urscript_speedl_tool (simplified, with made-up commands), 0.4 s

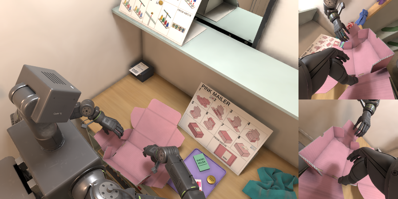R 8 1083 530, 3 100 2, -69 1 73, 59, tips 13 4 105, 18 74 105, 3 78 105, -11 78 102, -23 79 90. L -185 1077 666, 16 99 -2, -92 15 36, 59, tips 13 -6 104, 17 -77 106, 3 -78 105, -11 -78 102, -23 -77 91. Base. Camera 2052, 0 77 64, 100 0 0

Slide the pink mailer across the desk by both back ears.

right: speedl(in_tool([-0.043, -0.018, 0.014, -0.01, -0.12, -0.20]), a=5)
right: rq_move(145)
right: set_thumb([0.000, 0.020, 0.000])
right: set_index([0.000, -0.022, 0.000])
right: set_middle([0.000, -0.025, 0.000])
right: set_ring([0.000, -0.021, 0.000])
right: set_little([-0.001, -0.030, 0.002])
left: speedl(in_tool([-0.041, -0.026, 0.021, -0.15, -0.10, 0.33]), a=5)
left: rq_move(151)
left: set_thumb([0.000, -0.016, 0.001])
left: set_index([0.000, 0.029, 0.000])
left: set_middle([0.000, 0.032, 0.000])
left: set_ring([0.000, 0.026, 0.000])
left: set_little([0.000, 0.020, 0.000])
set_base([0.000, 0.000, 0.000])
